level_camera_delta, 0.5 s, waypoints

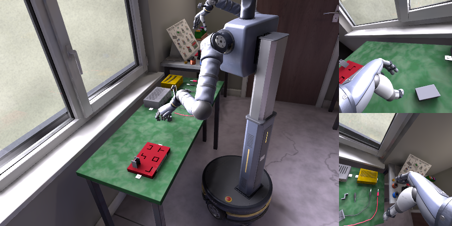R 195 393 1723, 0 100 0, -62 0 78, 96, tips 15 -12 123, 21 106 124, 4 106 125, -13 107 122, -28 104 102. L -102 816 1209, -12 93 34, 95 0 32, 53, tips 14 -13 124, 24 -81 125, 6 -81 125, -10 -41 66, -21 -39 59. Base. Camera 892, -4 55 84, 100 8 0

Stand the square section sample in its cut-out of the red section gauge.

R500500500 L529518570517518504501t500500500i500500500m500500500r500500499l501500499 B500500500
